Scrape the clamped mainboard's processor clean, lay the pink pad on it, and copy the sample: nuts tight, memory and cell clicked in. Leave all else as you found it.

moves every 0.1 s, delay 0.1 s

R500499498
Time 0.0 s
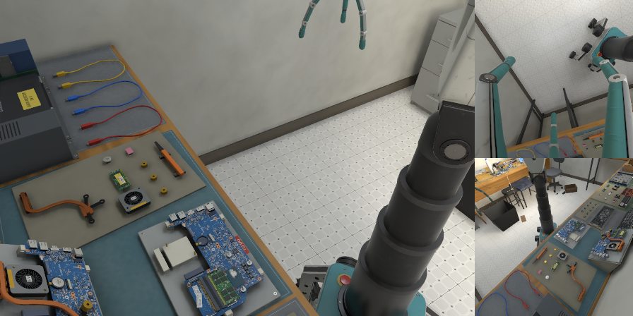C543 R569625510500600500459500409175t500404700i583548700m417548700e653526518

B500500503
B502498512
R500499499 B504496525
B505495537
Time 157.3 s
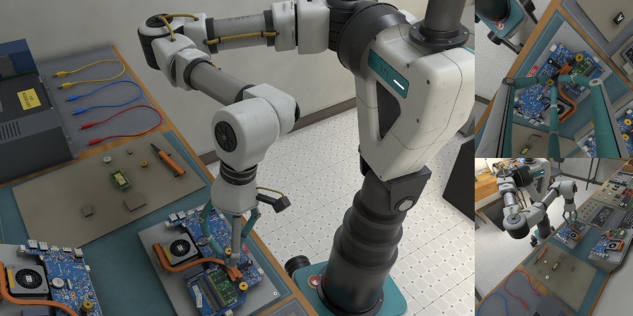C543 R494666356489599493418487444022t500482700i515509699m486508699e462599443

R493498500499546501500e501503493
R493499500500546501500e500501493
R494498500500546501500e499487493
R494498501500546502500e498483494
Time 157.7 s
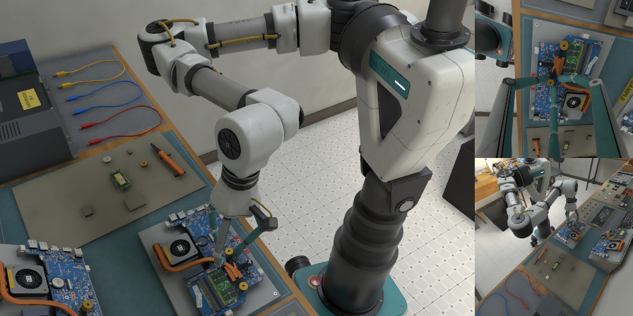C543 R494666357487599499401487491021t500482700i515509699m486508699e463600439

R494499504500546502500e499487496
R495499505500540502500
R495499504500527501500
hold
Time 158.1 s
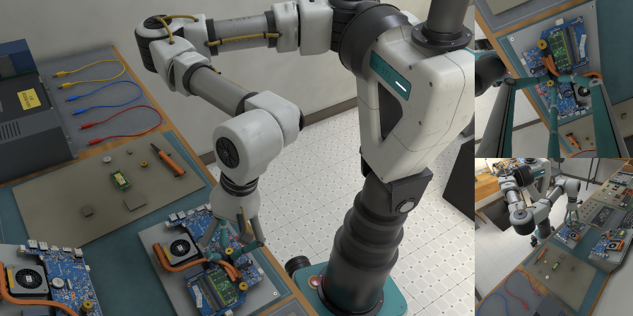C543 R494666357488599505408487537021t500483699i515509699m486508699e462596436

R495499503500506501500
hold
R495499502
hold
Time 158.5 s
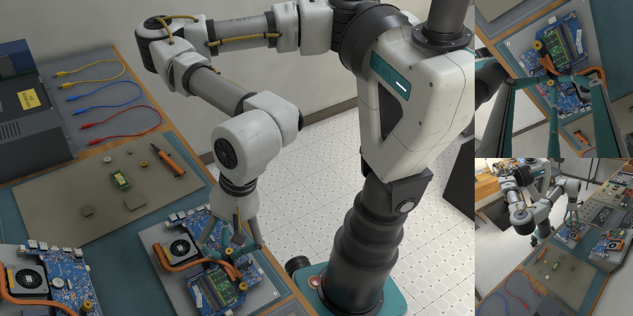C543 R494665357488599506411487544021t500483699i515509699m486508699e462597436

hold
R494499503
hold
R493499503
R493499503
hold
R493499503
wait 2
R499499499t500518494i501500500m498501500
R503498497501500501500
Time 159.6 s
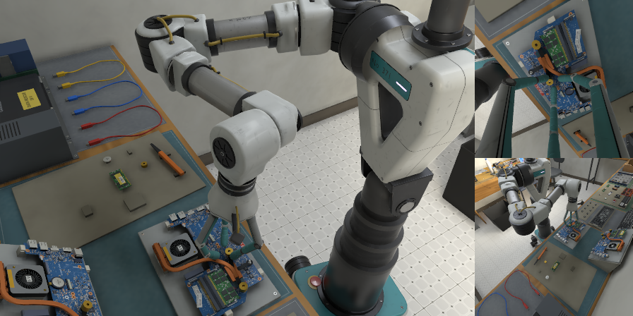C543 R493665358489599506411487544022t500481700i515509699m486508699e462597437

R500490501501495501500
R493482510501487500500
R479481527502470498500
R467488543504454496500t500512496
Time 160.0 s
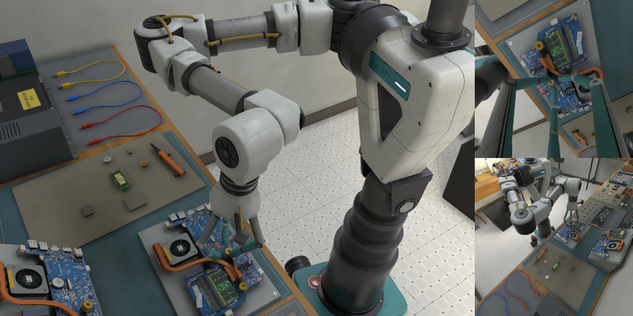C543 R494663357488599506409487540021t500486698i515509699m484509699e462595436

R461495553505442494500t500489504
R458498557505437494500t500484505
R457498558505434495500t500486504
R456498558505433495500e520493575
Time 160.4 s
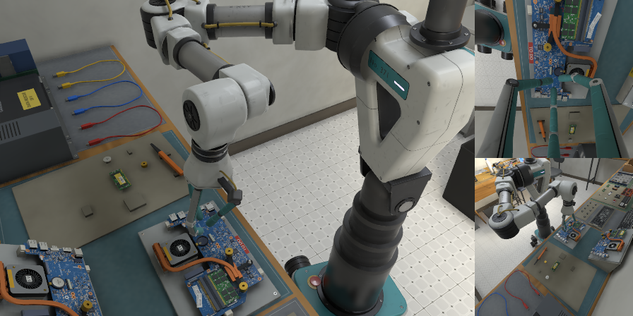C543 R481661373491599504402491483019t500488698i515509699m484509699e463593458

R456498558504433495500e524493571
R456499558504434495500e526494565
R457499557503434496500e528496560
R457499556502435496500e529497554
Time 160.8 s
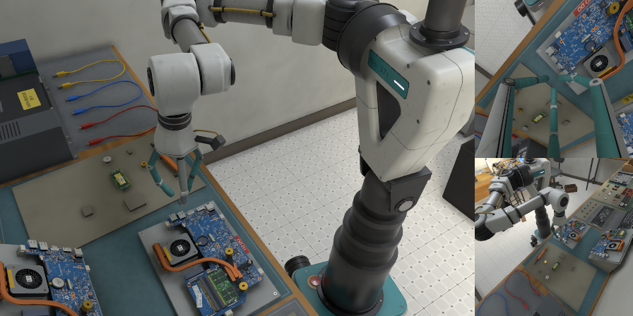C543 R467661392494600503439499420023t500482699i515509699m484509699e470591482

R458498556501436497500e530497548
R458498556501436497500
R459501555501437498500
R461504552500440498500
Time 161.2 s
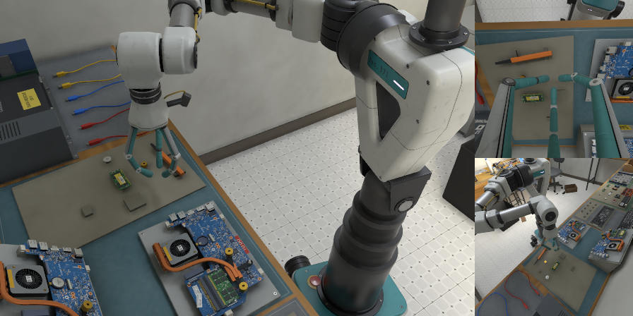C543 R452660411498600501508501400023t500482699i515509699m484509699e479590498

R470510540500453498500
R481515526500470499500
R492514512501485500500
R497509504501493501500
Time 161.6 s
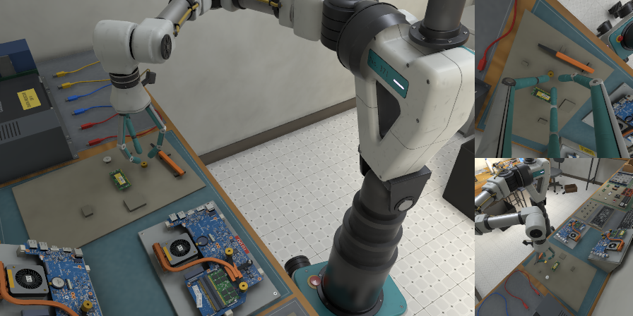C543 R441663425500600499560499420023t500482699i515509699m484509699e486591506

R500503500
hold
R501500499500500500500
R501499499
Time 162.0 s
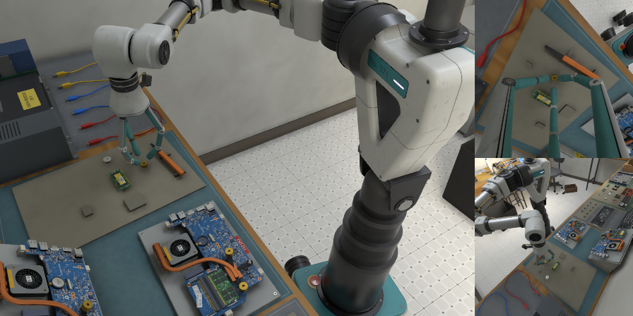C543 R440666427500600500565500424023t500482699i515509699m484509699e486592506

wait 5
R502498499
hold
hold
hold
R502507500
R502515500
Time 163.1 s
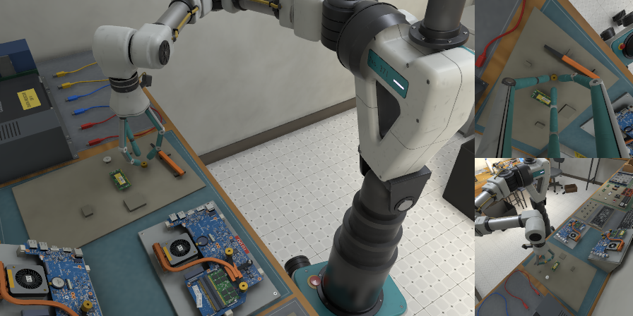C543 R441666426500600500564500424023t500482699i515509699m484509699e486592506

R503519501
R502516500
R501509500
hold
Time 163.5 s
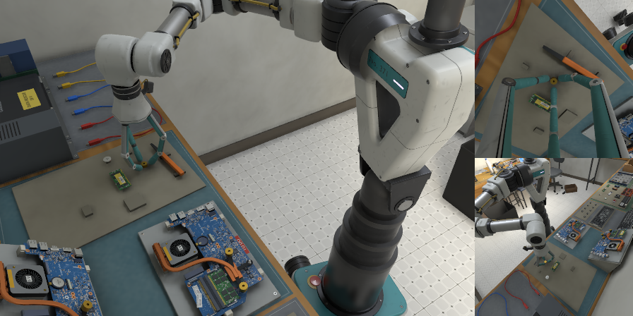C543 R441671427500600500564500424023t500482699i515509699m484509699e486594506

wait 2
Rt500502500i499499500m502499500
Rt500504500i497498500m503498500
hold
R502499499t500505500i497498500m503498500
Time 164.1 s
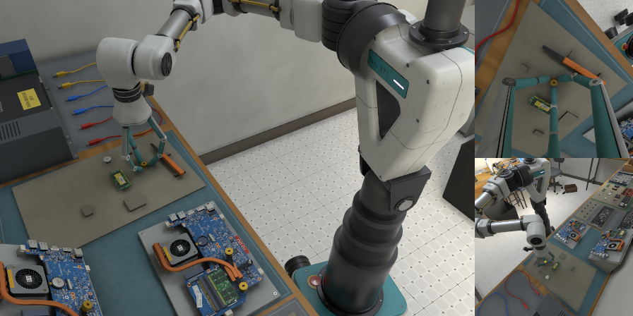C543 R441672427500600500564500423021t500483699i514508699m485508699e486594506

Rt500505500i497498500m503498500
Ri497498500m503498500
Rt500501500i496498500m504498500
Rt500503499i498499499m502499499
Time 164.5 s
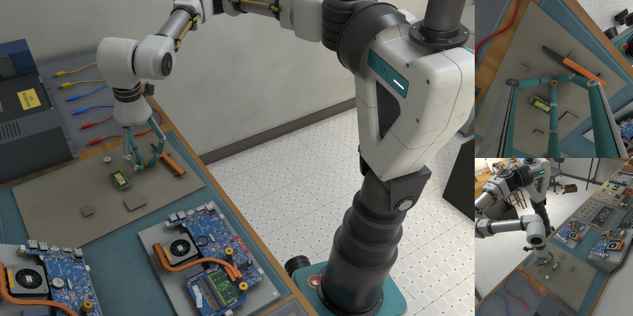C543 R441672427500600500564500423013t500487700i512506699m488506699e486594506

Rt500507497i493496497m507496497
Rt500511496i488493495m512494495
R501497499t500511496i486492495m513493495
R501489499e501493502
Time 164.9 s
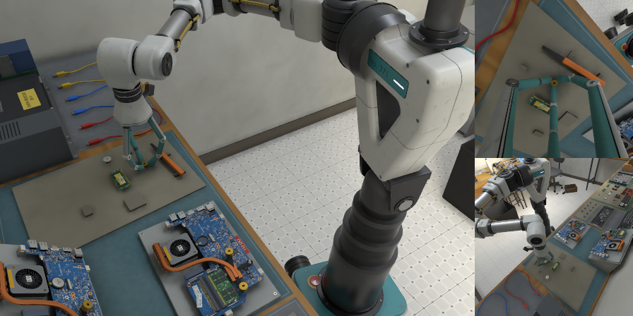C543 R441672427500600500564500424011t500489699i511506699m489506699e486595506

R502478498500499501500i486492494
R507468493500494501500
R513464485500486500500
R525470471500471500500
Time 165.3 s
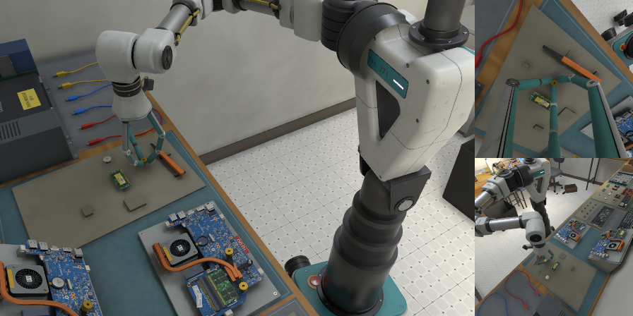C543 R442667426499600500566500425010t500490699i510506699m490505699e486592507

R537479457500457500500
R547489447500446500500e479496473
R551494442501441500500
R553497440501438500500
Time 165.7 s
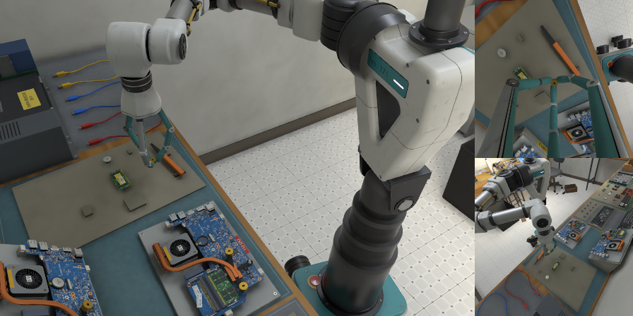C543 R451660415499600500590500457010t500490699i510506699m490505699e481590501

R554498440500438499500t500509497i487491494m513495495
R554498440500438499500
R554499440500438499500e474500445
R554499440500437500500e476499440
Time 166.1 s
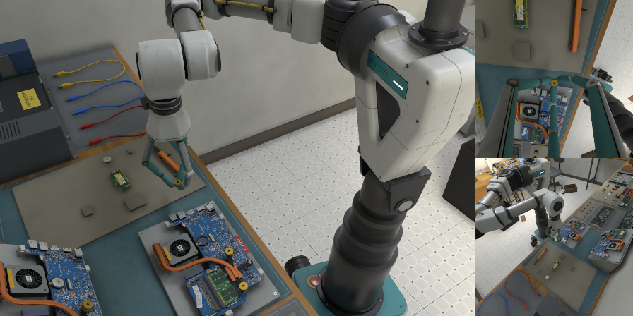C543 R468659395500600500596500526010t500490699i511506699m490506699e472590486

R553499440500437500500e478499436
R553498440499437500500e483501430
R553498440500438499500e486501428
R552498442500440499500
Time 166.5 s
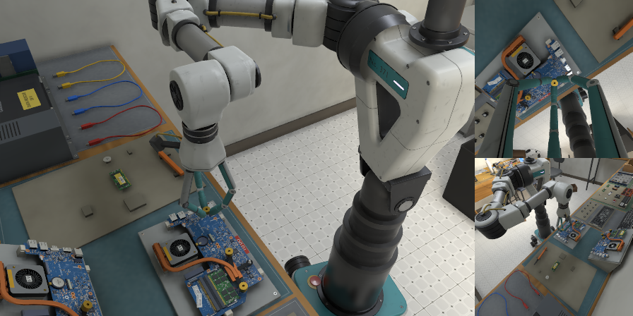C543 R484659378499600501562500578010t500490699i511506699m490506699e464589463

R549499446500444499500
R539500457499455500500
R528501470499468500500
R516501483499482500500
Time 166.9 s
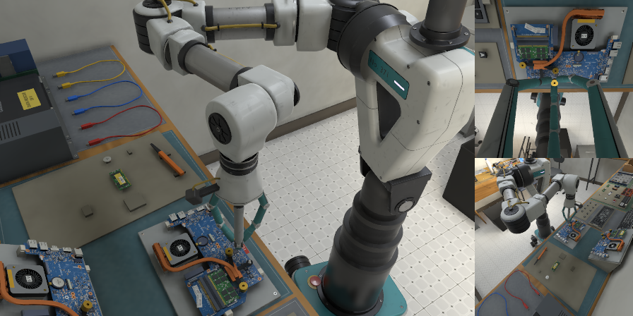C543 R500659359500600501500499600010t500490699i511506699m490506699e462589439

hold
R503500497
R502500499499499500500
Ri485493494
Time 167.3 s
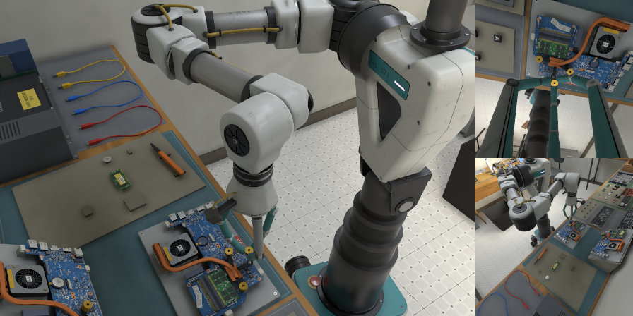C543 R505659353500600500478500598010t500490699i511506699m490506699e462590433

hold
R501499499500500500500
hold
hold
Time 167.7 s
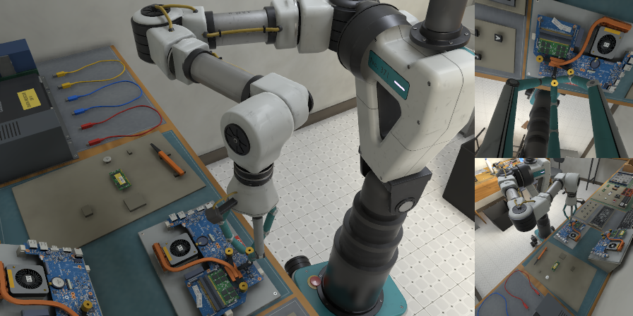C543 R505660353500600499478501598010t500490699i511507699m490506699e462590434

R501503499501491500500
R502508499501481500500
R502512499500474500500
R502513498500474500500
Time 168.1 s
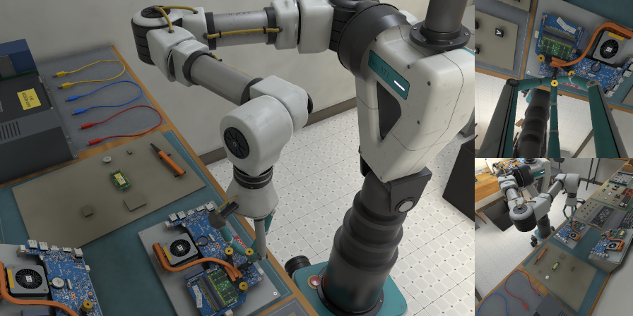C543 R505661353500600500466500594010t500490699i511507699m490506699e462591433

R502512499500481500500t500508498i486491494
R501510499500494500500
R501506499500521500500
R500503499500548500500
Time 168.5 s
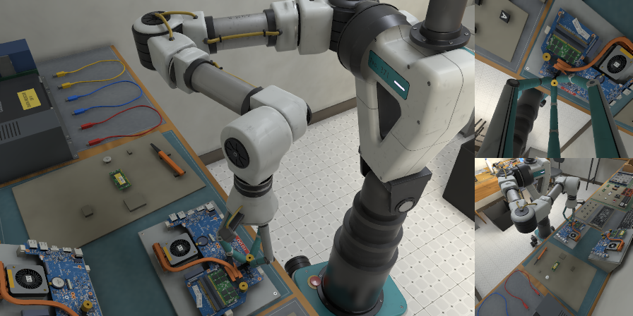C543 R506665353500600500449500586010t500489699i511506699m490506699e462593433

R500500499500567501500
R500499499500575501500
R500499499500578500500
R500499499500578500500i484493493m512493495e500504503
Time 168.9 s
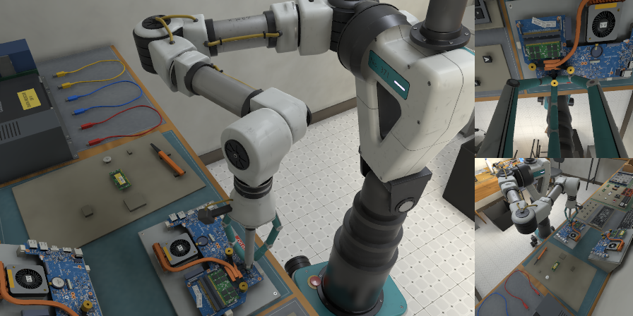C543 R505666353500600500520500598010t500489699i511505699m491507699e462595433

R500499500500579500500
R500499500500579500500i484495494m511491495
R501499500500579500500
R501499500500579500500t501508497i484497494m511489495
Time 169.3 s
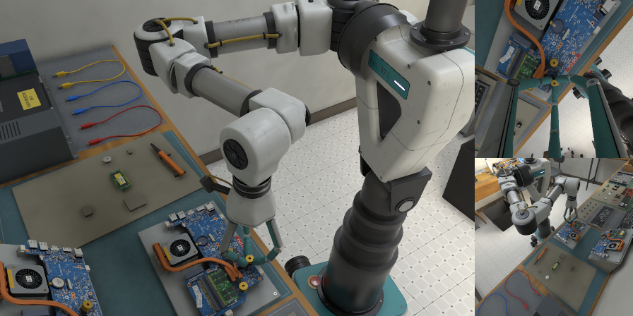C543 R505666353500600500583500555010t500490699i511504698m491508699e463597434

R501499500500579500500
R501499500500579500500
R501499500500579500500
R501499500500579500500
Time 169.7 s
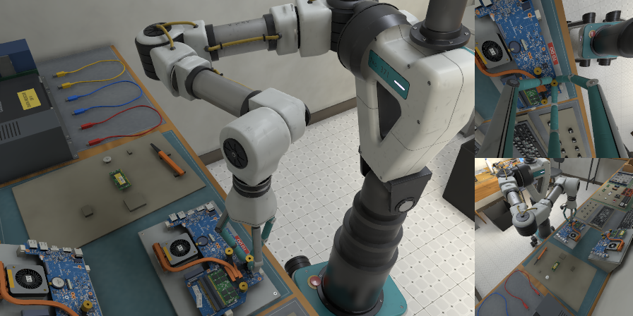C543 R505666353500600500591500459010t500489699i511505698m490507699e463599434

R501499500500579500500t501508497i483497494m511489494e500505502
R501499500500579500500
R502499500500579500500
R502499499500579500500
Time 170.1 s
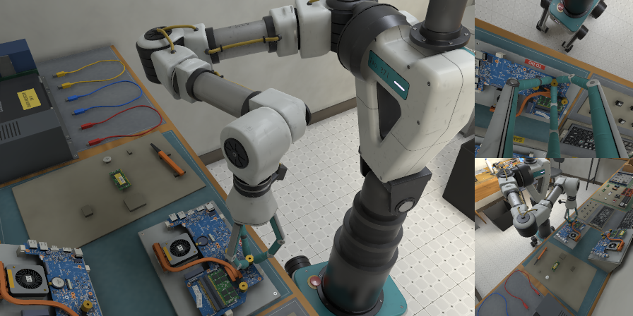C543 R505666353500600500526500403010t500489699i510507698m489505699e463602434

R501499499500579500500t501508498i486493494m513493495
R501499499500579500500
R501499499500579500500i487491494m514495495
R502499499500579500500e499493502
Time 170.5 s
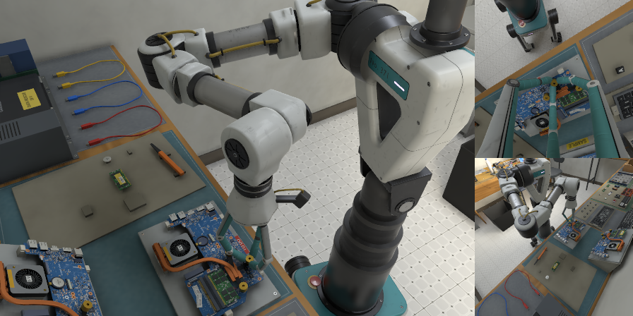C543 R505666353500600500441500420010t500489699i509508698m489504698e463604434

R502499499500579500500e498488502
R502499499500579500500
R502499499500579500500i487492494m514495495
R501499499500575500500
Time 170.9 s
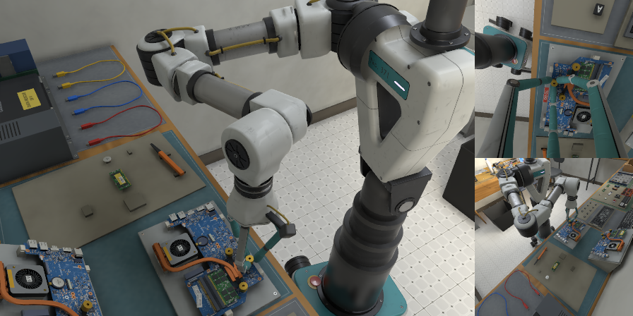C543 R506666353500600500400500496010t500489699i509507698m489505698e463603433

R501499499500554500500
R501499499500530500500
hold
hold
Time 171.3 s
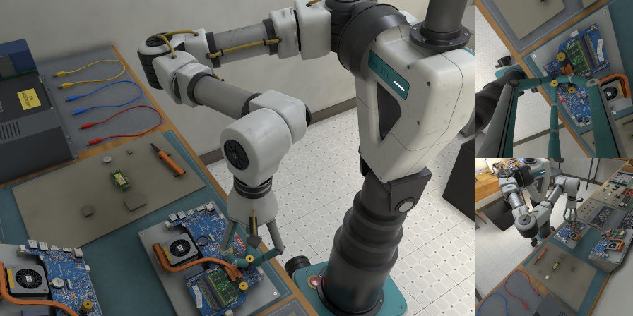C543 R506666353500600500414500551010t500489699i511505698m490507698e464604433

R502499500500501501500i485495495m512491495
Rt501505498i489498497m508493497
Rm507493497
Ri488498496
